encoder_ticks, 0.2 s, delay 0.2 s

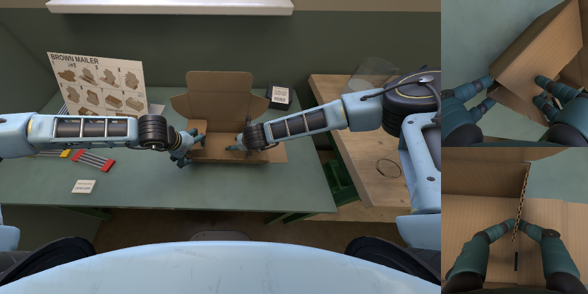R joints 96 27 -128 108 -131 56 10, 498 -104 19, 48 -1 -88, 3 -100 2, 0, tips 20 -4 130, 19 8 130, -19 70 128, -19 -76 123. L joints 90 52 -111 125 -120 52 41, 429 97 77, 31 -30 -90, 66 -61 43, 58, tips 19 37 119, 19 -37 119, -19 -37 119, -19 37 119. Torso joints 693. Base. Head 0 57. Camera 121 -1 580, 54 0 -84, 0 -100 0
3143,2354,587,3277,554,2682,2159,0,20,-4,130,19,8,130,-19,70,128,-19,-76,123,3070,2639,785,3475,687,2640,2510,58,19,37,119,19,-37,119,-19,-37,119,-19,37,119,693,0,0,2048,2047,2699

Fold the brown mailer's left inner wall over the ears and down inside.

3137,2361,584,3273,546,2662,2155,0,19,20,114,19,-30,100,-19,63,131,-19,-73,124,3073,2603,782,3436,736,2667,2485,45,19,25,109,19,-36,119,-19,-25,110,-19,24,109,692,0,0,2048,2048,2699
